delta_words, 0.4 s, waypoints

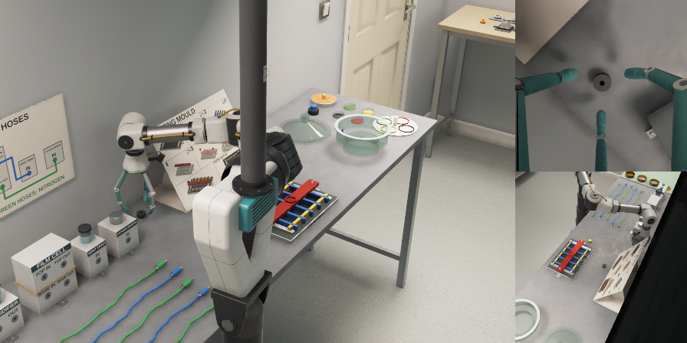R -382 1254 1914, 0 100 0, -23 0 -97, 77, tips 0 -44 200, 38 22 200, -39 23 200. Base. Camera 1298, 0 51 86, 100 0 0

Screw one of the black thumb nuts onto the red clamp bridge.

R left 1 near 1 tipaway 0 close 1t500500500i500500500m500500500 B500500500
